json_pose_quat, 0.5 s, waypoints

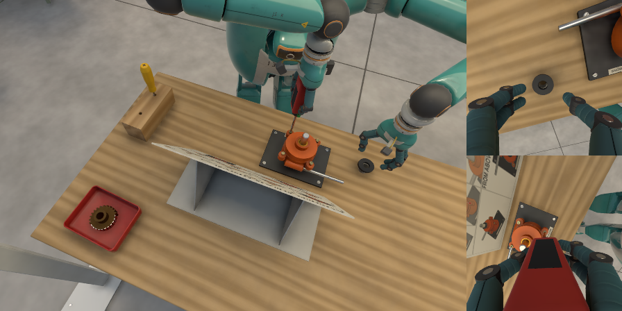R 365 -14 200, 1 2 -100, -100 0 -1, 35, tips 0 -25 144, 12 28 146, -12 27 146. L 467 217 84, -1 1 -100, -71 -71 0, 57, tips 0 38 146, 12 -36 146, -12 -37 147. Base. Camera 822 -228 727, -50 5 -87, 4 100 3
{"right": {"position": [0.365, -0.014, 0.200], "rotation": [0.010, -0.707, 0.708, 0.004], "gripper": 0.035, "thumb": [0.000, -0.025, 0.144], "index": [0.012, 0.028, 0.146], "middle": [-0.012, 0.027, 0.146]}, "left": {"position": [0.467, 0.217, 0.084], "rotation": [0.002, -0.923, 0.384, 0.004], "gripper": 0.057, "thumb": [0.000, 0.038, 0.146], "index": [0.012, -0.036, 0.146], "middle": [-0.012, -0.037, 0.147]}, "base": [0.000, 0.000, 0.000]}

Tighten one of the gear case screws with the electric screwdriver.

{"right": {"position": [0.366, -0.016, 0.187], "rotation": [0.008, -0.705, 0.709, 0.004], "gripper": 0.021, "thumb": [0.000, 0.006, 0.130], "index": [0.012, 0.002, 0.138], "middle": [-0.012, 0.003, 0.138]}, "left": {"position": [0.468, 0.217, 0.084], "rotation": [0.001, -0.923, 0.384, 0.004], "gripper": 0.058, "index": [0.012, -0.037, 0.146]}}
